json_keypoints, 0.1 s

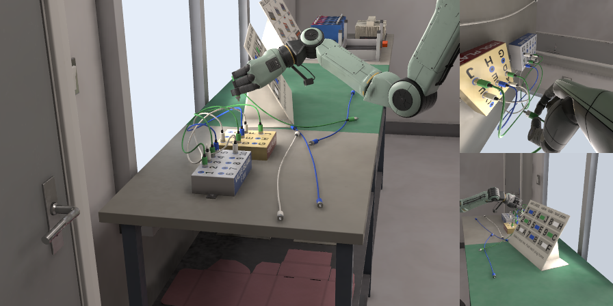R 712 -174 169, 87 -19 -46, 21 98 0, 0, tips 22 43 128, 25 67 131, 9 54 75, -13 52 67. Base. Camera 274 1637 673, 23 -91 -35, -97 -23 -4
{"arm": {"points": [607.7, -151.1, 224.0, 709.6, -183.3, 168.5, 713.8, -163.7, 168.5], "thumb": [22.3, 42.6, 128.5], "index": [25.1, 67.5, 131.0], "middle": [8.5, 53.7, 75.3], "ring": [-13.3, 52.1, 66.7]}, "base": [0.0, 0.0, 0.000]}

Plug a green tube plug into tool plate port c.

{"arm": {"points": [622.5, -151.6, 194.7, 728.9, -182.7, 147.7, 732.8, -163.0, 147.7], "thumb": [25.9, 59.2, 120.3], "index": [28.0, 50.4, 120.2], "middle": [8.7, 53.4, 76.0], "ring": [-13.3, 52.2, 66.6]}}
